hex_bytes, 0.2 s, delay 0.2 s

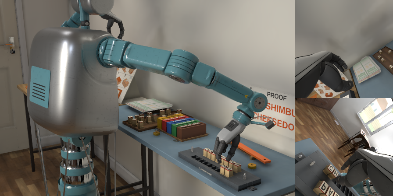R 249 518 1194, -12 98 14, -86 -3 -51, 11, tips 15 28 124, 15 66 126, 6 43 74. L -172 160 2001, 0 100 0, -77 0 -64, 39, tips 15 -19 124, 24 -74 125, 6 -74 125. Base. Camera 589, -1 24 97, 100 3 0

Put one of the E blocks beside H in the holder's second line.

5ED6D285170B7F730AE3A800800800800800800800800800800800800800800800970800800800800800800800800800800800800
